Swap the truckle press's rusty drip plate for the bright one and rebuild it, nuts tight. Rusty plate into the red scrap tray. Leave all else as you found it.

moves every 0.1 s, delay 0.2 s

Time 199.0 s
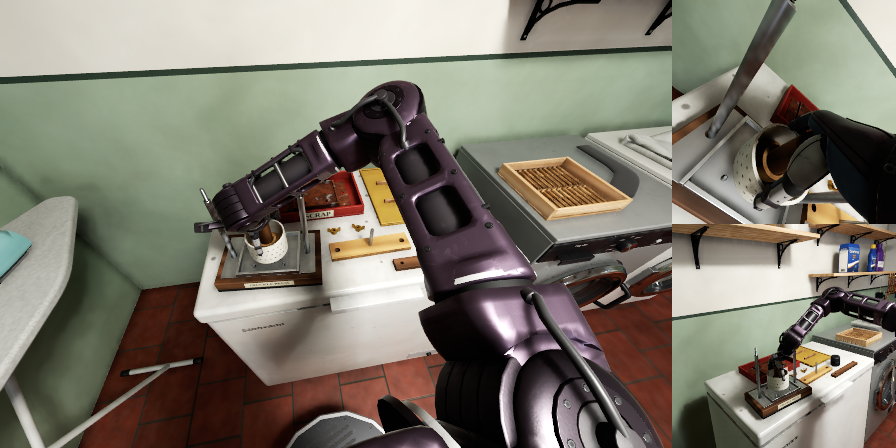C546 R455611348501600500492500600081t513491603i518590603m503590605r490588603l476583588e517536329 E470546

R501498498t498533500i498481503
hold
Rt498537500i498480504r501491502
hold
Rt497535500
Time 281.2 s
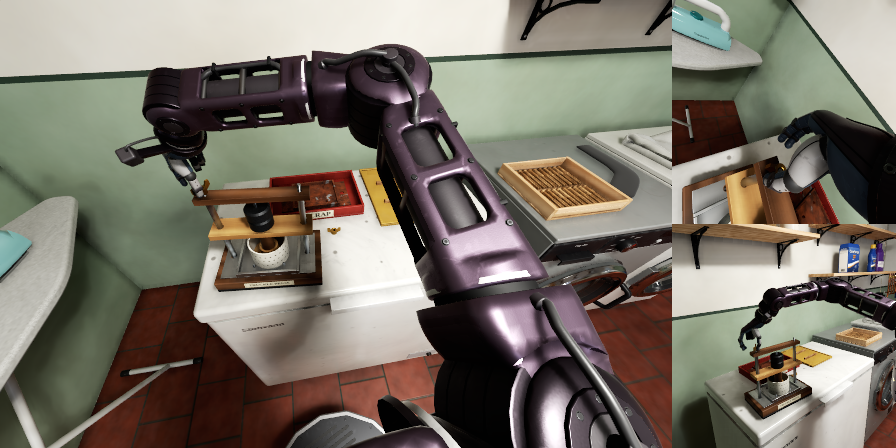C546 R428574347500600500429500571043t513511605i520567605m505567605r492534555l482533550e513526326 E470546

R489499509e488501497
R493500513t502504500
R498500514t501506500
R504500514
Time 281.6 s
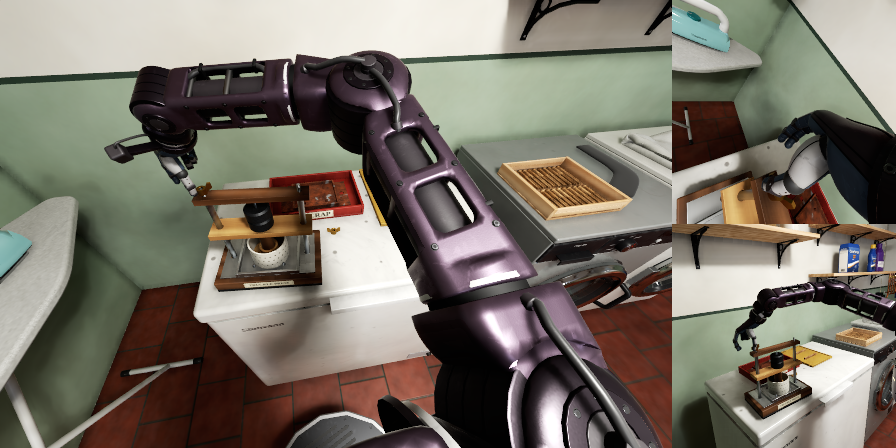C546 R424574350500600499429501571048t512507605i520567605m506567605r492534555l482533550e508527325 E470546

R509500512t499507500
R513500508t497507499
R515500503t495505499
R516500498t494503499
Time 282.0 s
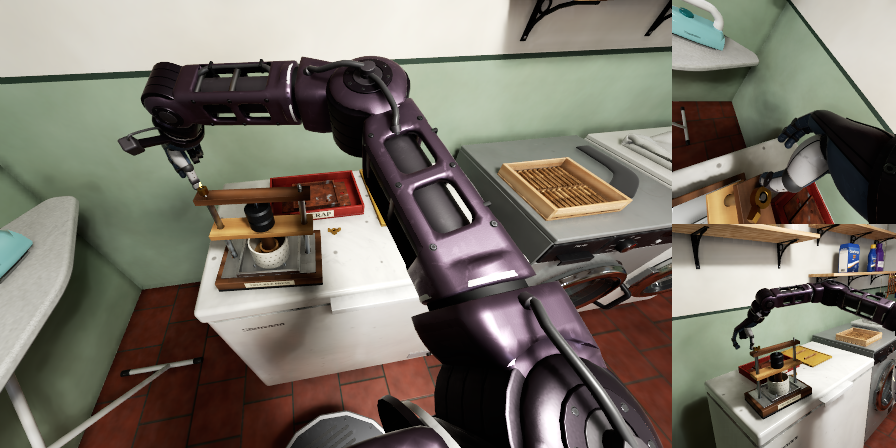C546 R426574355500600500430500571044t517511605i520567605m506567605r492534555l482533550e509529325 E470546

R516500494t492500500
R513500489t492496500
R509500485t492492501
R503500483t494490501
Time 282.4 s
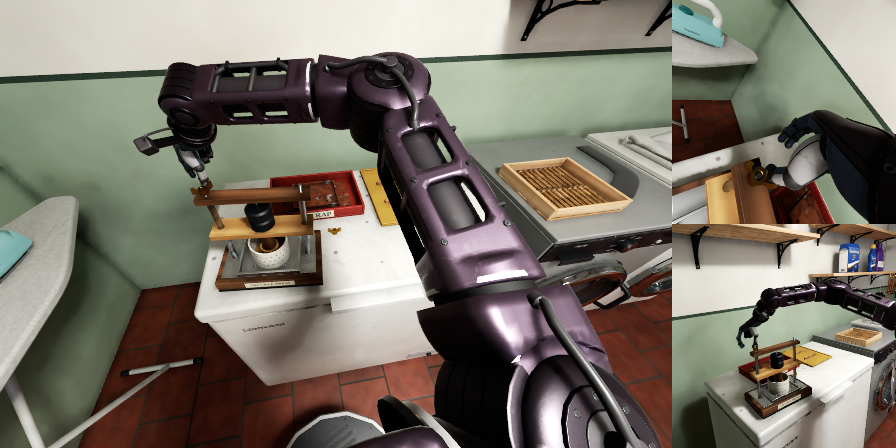C546 R431574354500600500430500571034t515521603i520567605m506567605r492534555l482533550e514528326 E470546

R497500483t498489501
R491500485t501491500e492495496
R487500489t503493500
R485499494t505495500
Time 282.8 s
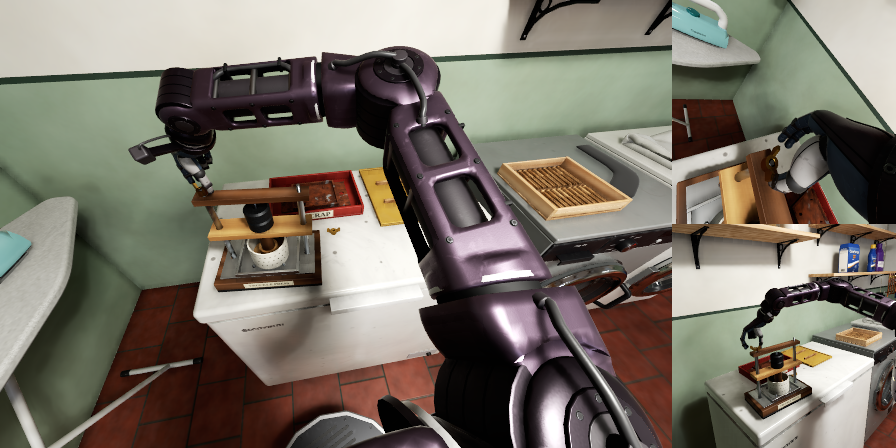C546 R431574349500600500430500571042t506512604i520567605m506567605r492534555l482533550e516527326 E470546

R484499499t506498501
R486500504t507500501
R489500508t508503501
R493500512t507506500
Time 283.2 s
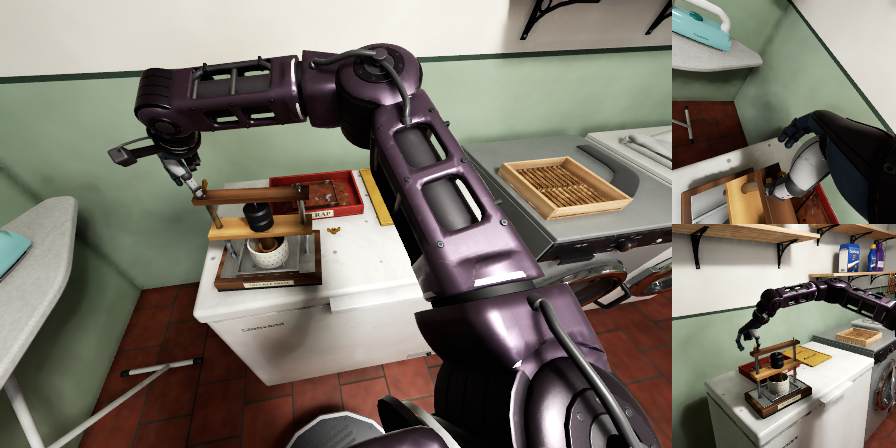C546 R426574348500600500429500571051t508504604i520567605m506567605r492534555l482533550e511526325 E470546

R497500514t505508500
R503500514t503510500
R508500512t500511500
R512499509t497511500
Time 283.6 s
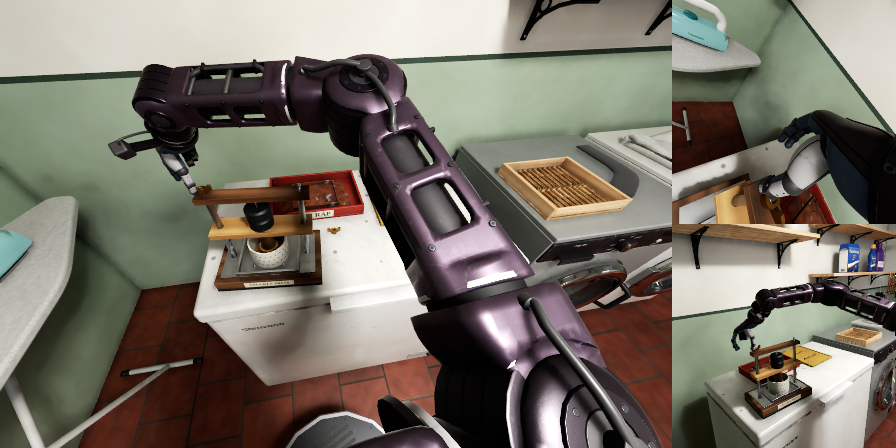C546 R424574353500600500429500571050t516504604i520567605m506567605r492534555l482533550e507528325 E470546

R515500504t495508500
R516500499t493506500
R516500495t492502500
R514500491t490497500
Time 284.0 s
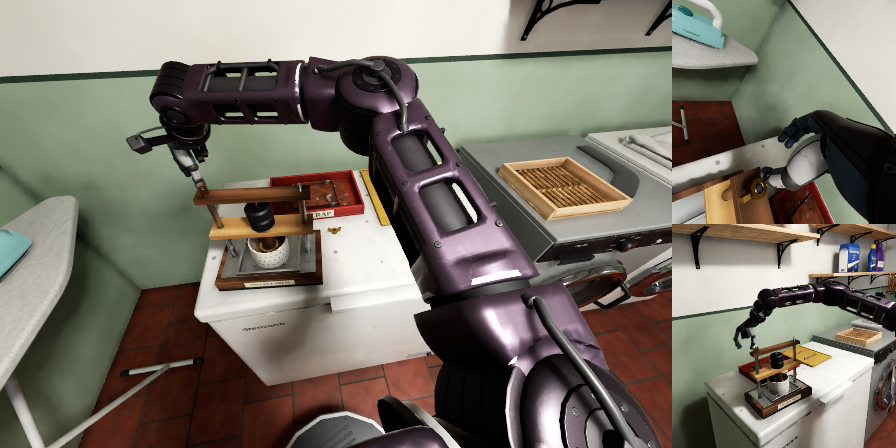C546 R428574355500600500430500571038t520516604i520567605m506567605r492534555l482533550e511529326 E470546

R510500486t490492500e510492500
R505500483t491488500
R499500482t495486501
R493501484t499487501
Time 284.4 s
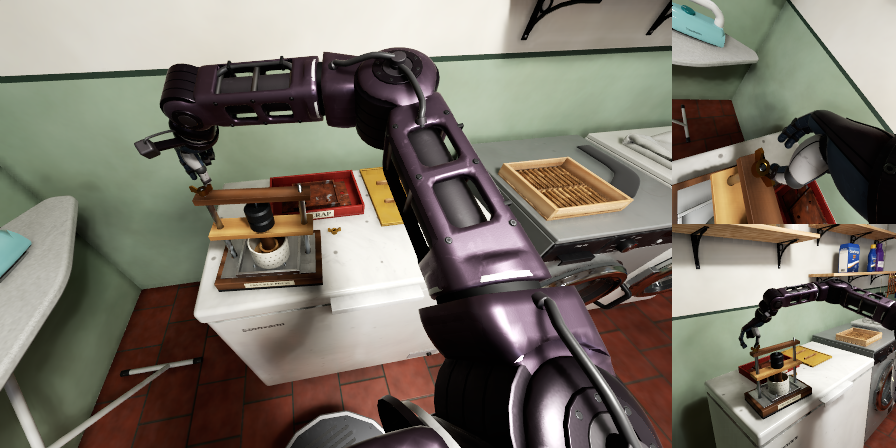C546 R432574352500600500430500571033t510522603i520567605m506567605r492534555l482533550e516527326 E470546

R487500488t502489501
R485500493t504492500
R484500498t506496500
R486500503t508500500
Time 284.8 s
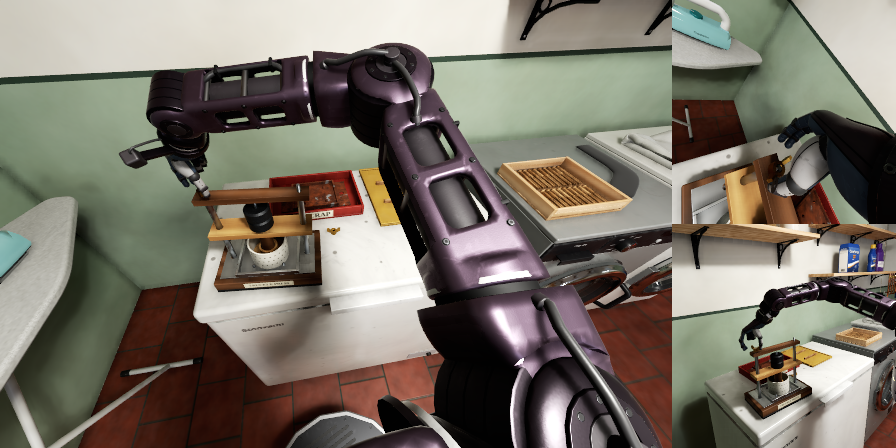C546 R429575347500600500429500571047t505507604i520567605m506567605r492534555l482533550e514526326 E470546

R488499507t508503501
R493499506t508505501
Rt506507501
Rt504509500
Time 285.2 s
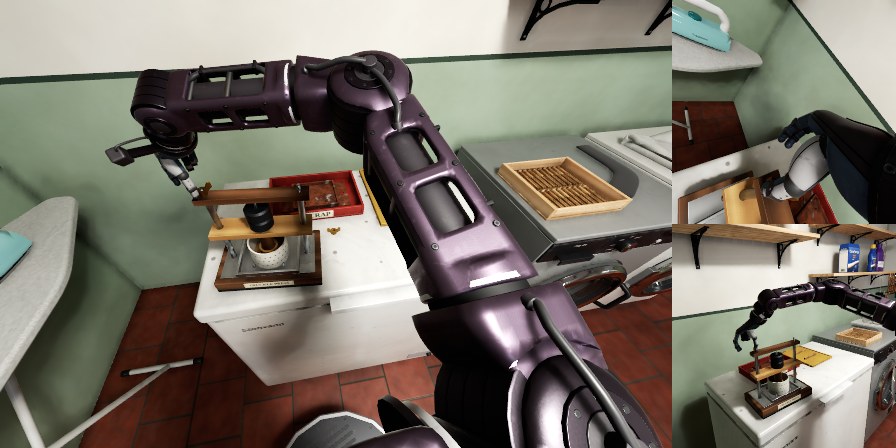C546 R424575349500600500429500571052t511502604i520567605m506567605r492534555l482533550e508527325 E470546

Rt502510500
Rt500510500
R499500501t499509500
R498500507
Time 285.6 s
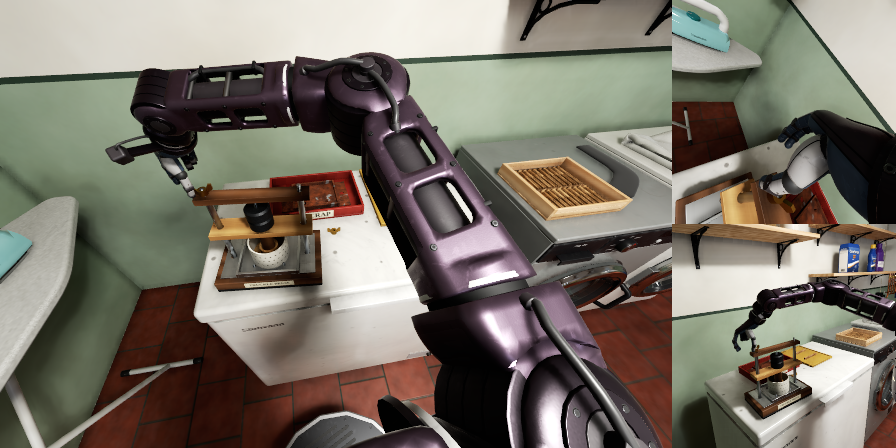C546 R424575350500600500429500571047t516508605i520567605m506567605r492534555l482533550e508528325 E470546

R500500511t498507499
R503500513
R508499512t497505499
R512499508t496503500
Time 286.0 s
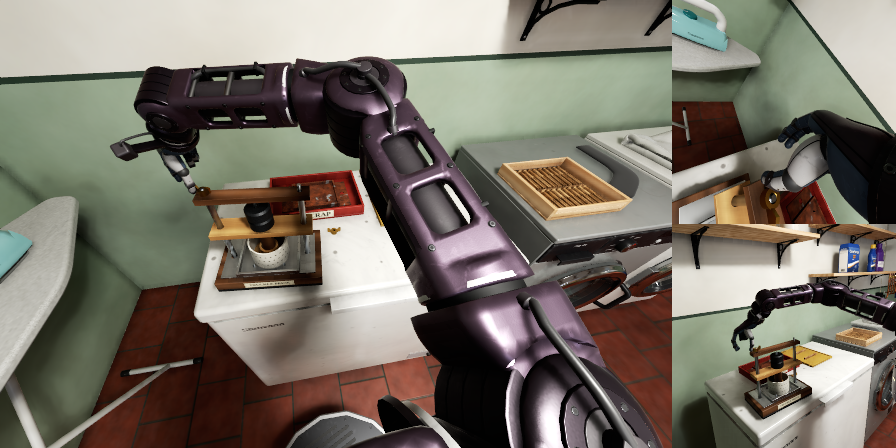C546 R424575353500600500429500571042t516513604i520567605m506567605r492534555l482533550e507529325 E470546

R515500503t495501500
R516500497t494499500
R515500493t494497500e515494502
R512500489t493495500e513492500
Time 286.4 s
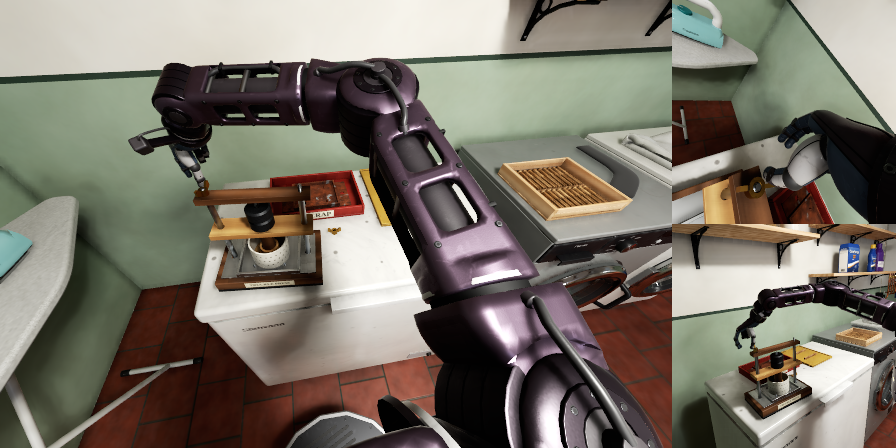C546 R428575356500600500430500571038t516517604i520567605m506567605r492534555l482533550e511529326 E470546

R509501486t494492500
R503501483t496490500
R497500483t499491500
R490499485t501492501
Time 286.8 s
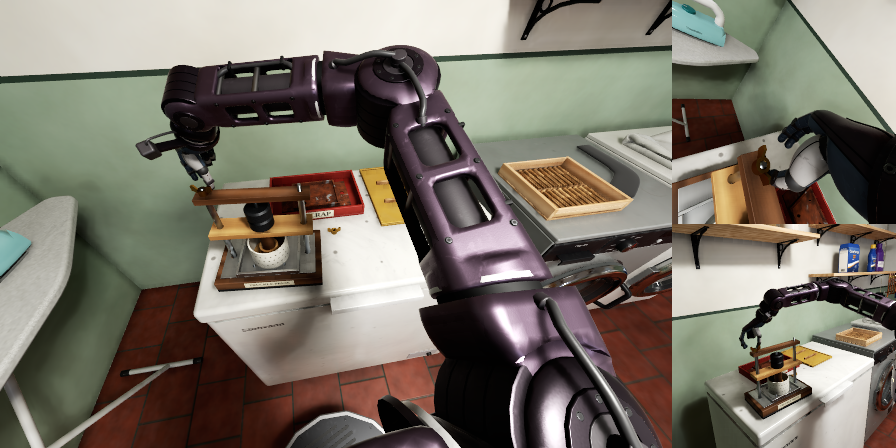C546 R432575352500600500430500571039t509516604i520567605m506567605r492534555l482533550e516526326 E470546

R486499488t503495501
R484500493t504497501
R485500499t506499500
R486500504t507501500
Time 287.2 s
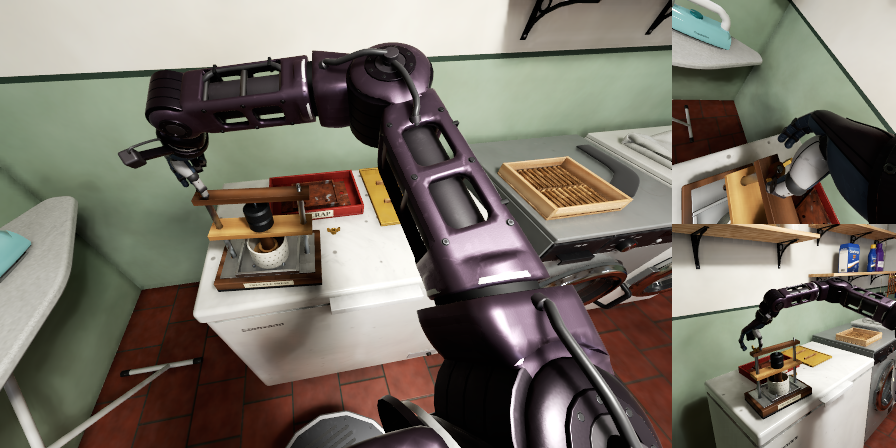C546 R429575347500600500429500571048t507507604i520567605m506567605r492534555l482533550e514526326 E470546

R489500509t507504500
R493500512t506506500
R498500513t505508500
R502499513t503509500
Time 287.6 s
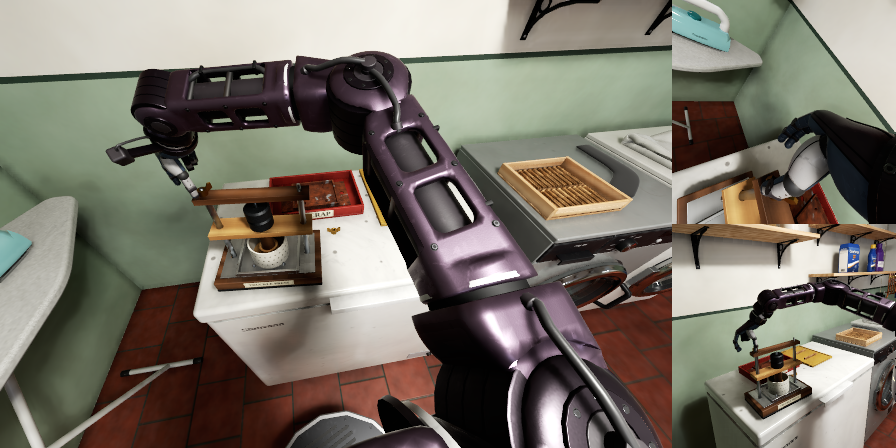C546 R424575351500600500429501571051t513504604i520567605m506567605r492534555l482533550e508528325 E470546

R507499512t500510500
R512500510t497510500
R515500505t495508500
R516500500t493506500
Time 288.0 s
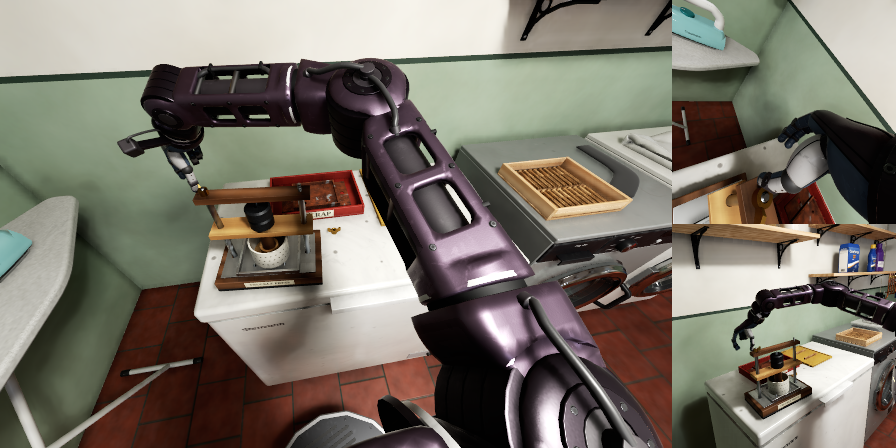C546 R425575355500600500429500571045t519510604i520567605m506567605r492534555l482533550e508529325 E470546

R516500495t491502500e515493502
R514500491t490498500
R511500486t490493501
R505500484t492489501
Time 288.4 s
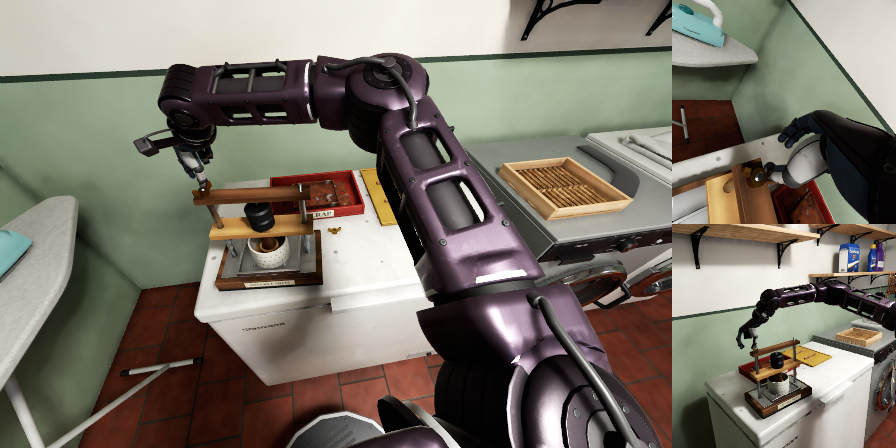C546 R431575354500600500430500571032t517522604i520567605m505567605r492534555l482533550e514528326 E470546

R499501483t495486501
R492500484t499487500
R488500487t502490500
R485500492t504493500
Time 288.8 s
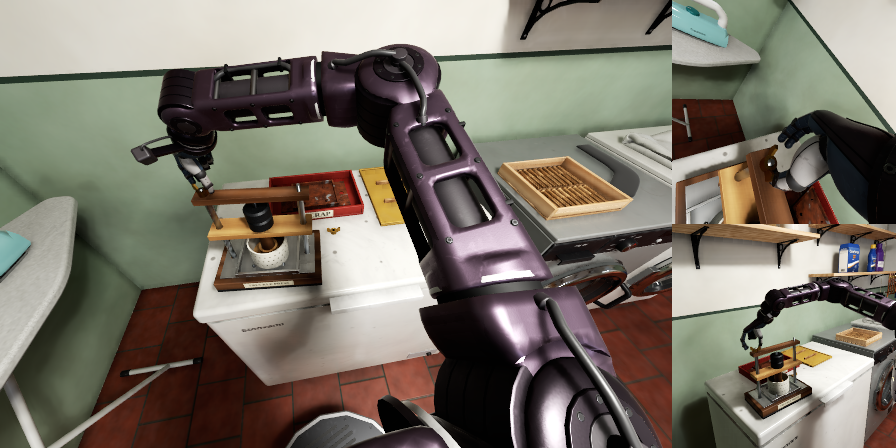C546 R431575349500600500430500571041t506514604i520567605m506567605r492534555l482533550e516526326 E470546

R486500497t506496500
Rt508499500
R499499498t507502501i500499500m500499500
R508500497t505518499i499493499m500493498r500500499l500500499
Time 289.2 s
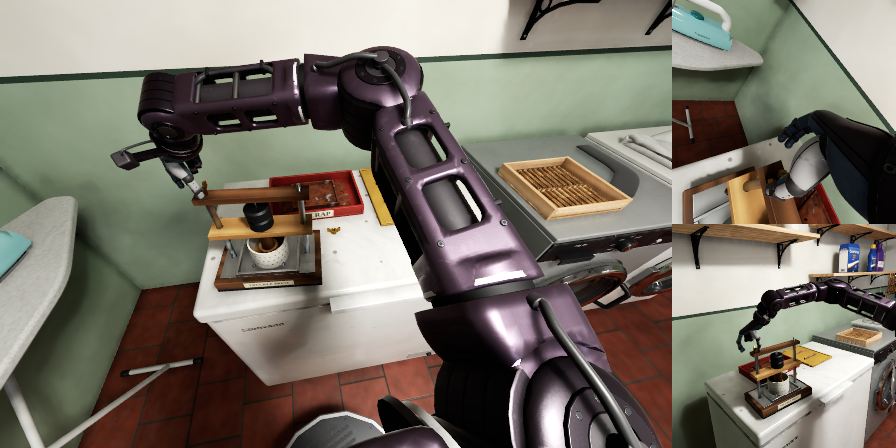C546 R427575347500600500429500571051t507504604i520567605m506567605r492534555l482533550e511526325 E470546

R514500497t504534494i499485497m499485495r500500497l501500498
R517501497500501500500t505546485i498478495m499479493
R514501497t504535487i499484496m499485495l501500498
R507500499t499490502i501509502m501509504r500500502l500500502
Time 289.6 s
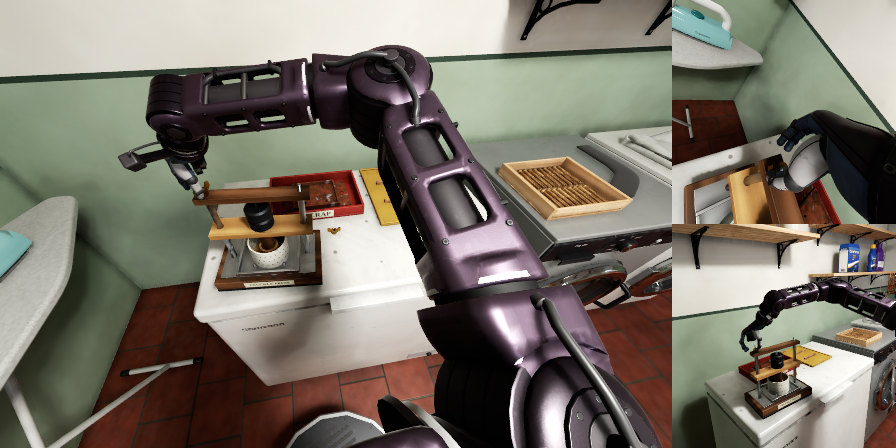C546 R430575347500600500429500571024t513521603i519557604m505557602r492534553l482533549e514526326 E470546

Rt496480505i502515504m501511505r500500502l500500502
Rt494477504i501516503m501512504
Rt497488501i500506501m500505501r500500501l500500501
Rt499499500i499500500m500500499r500500501
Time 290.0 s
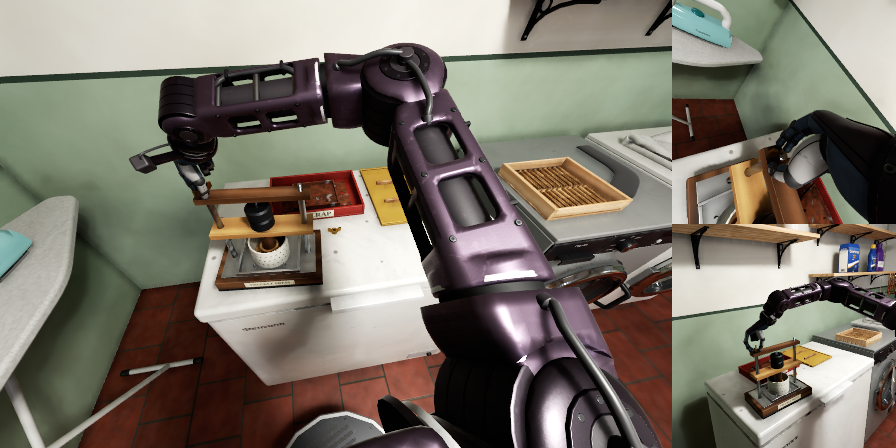C546 R433576346500600500430500571029t514519605i520561605m505561605r492534554l482533549e518526327 E470546

Rt501504500i500498500
Rt501504500m500498500
hold
Rt500505499i500496500m500497500
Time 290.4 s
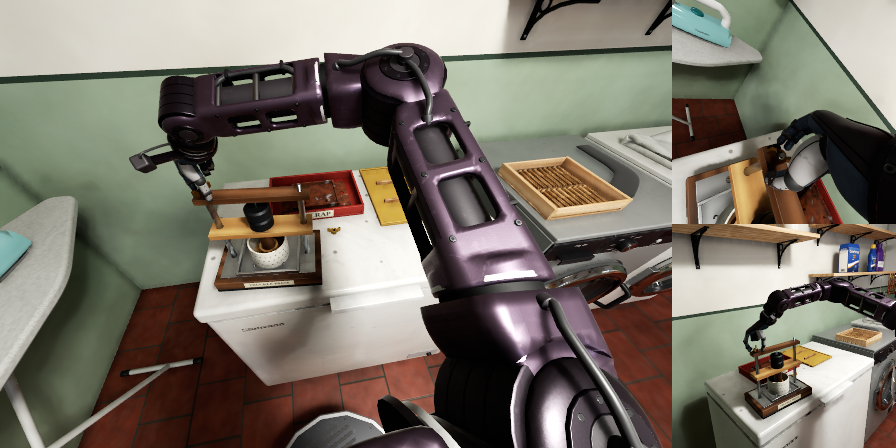C546 R433576346500600500430500571036t512514605i520563605m505563605r492534555l482533550e517526327 E470546

R500499498500504500500t501509498i500496499m500497499
R499499498500510500500t500502500i500498500m500498500
R499499498501513500500t501511498i499494499m500494499r500500499l500500499e491491495
R499499498501514500500t499498501i500500501m500499501r499500500l500501500
R500499498501514499500t500510498i500495499m500495499r500500499l500500499
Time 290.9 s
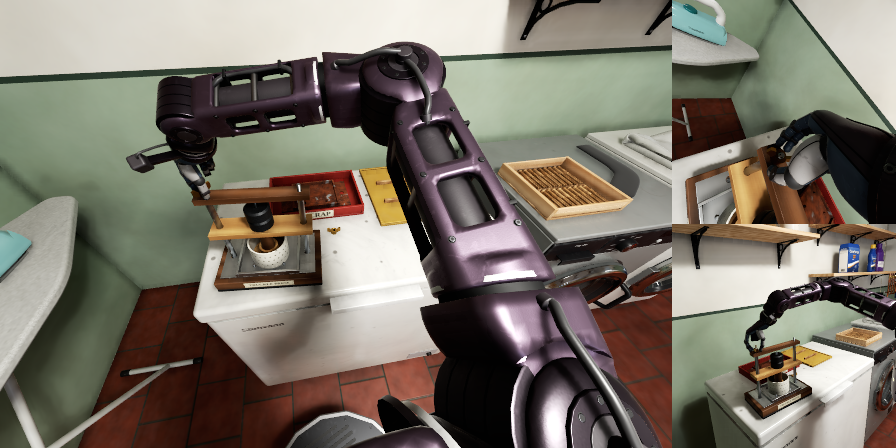C546 R433576346500600499434500575026t513521604i520559605m505560605r492534555l482533550e516525326 E470546

R500500499500514499500t499495501i501502500m500502500r500500501l500500501
R499500499500510500500
Rm500503501
R500499498
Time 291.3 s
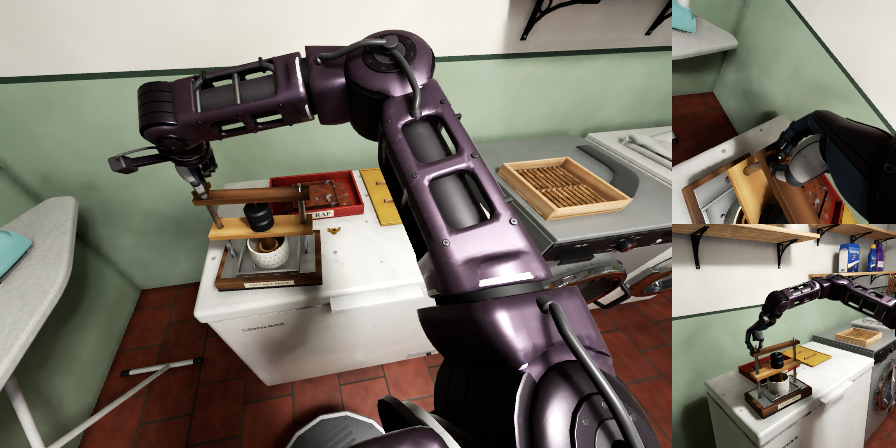C546 R433576346501600500450500587017t513526603i520556605m505556604r492534555l482533550e513523324 E470546

Rt500504500i500498500m500497500
Rt500506500i500496500m500495500
Rm500495500
Rt500504500i500496500m500495500
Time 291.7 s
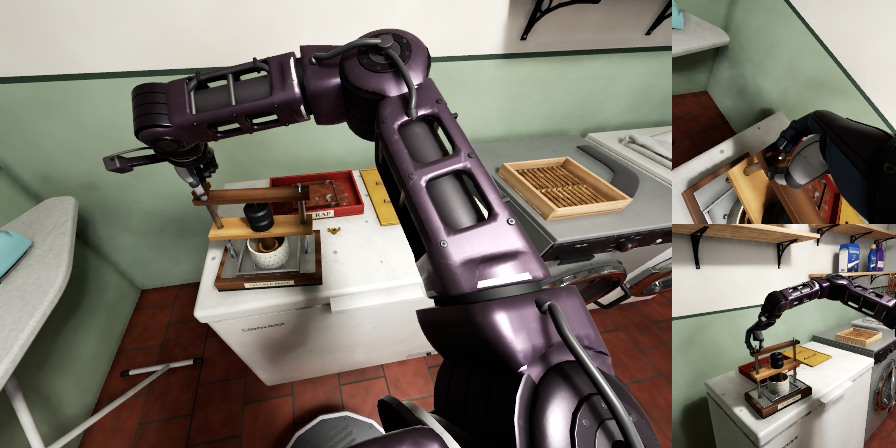C546 R433576346500600500454500589025t512521604i520558605m505559605r492534556l482533551e512523324 E470546

Rt500504500i500496500m500495500
Rt500504500m500495500
Rt501500500i500496501m500500499
Rt500499500i500496500
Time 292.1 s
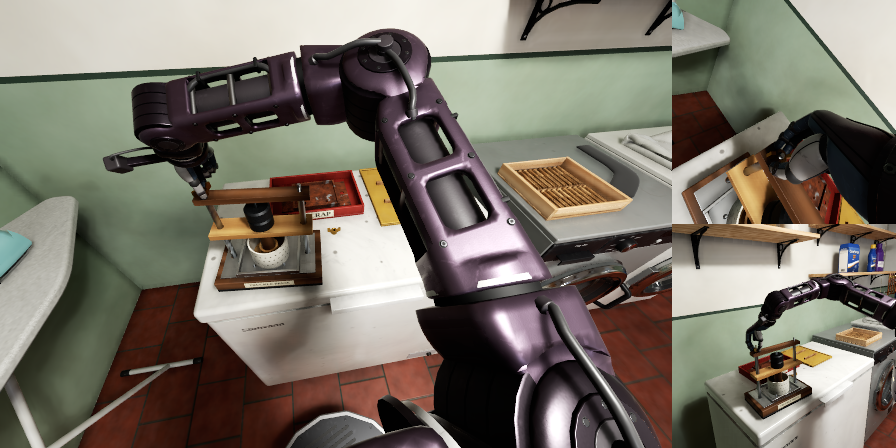C546 R433576346500600500453500588014t512527605i520553605m506553606r492534556l482533551e512523324 E470546

Rt501506498i499499499m500496498
Rt502522492i498491496m499487496r500500498l501500498
R500500498500501500500t504533484i497486493m499482492
R500499498500509500500t504531485r500500497
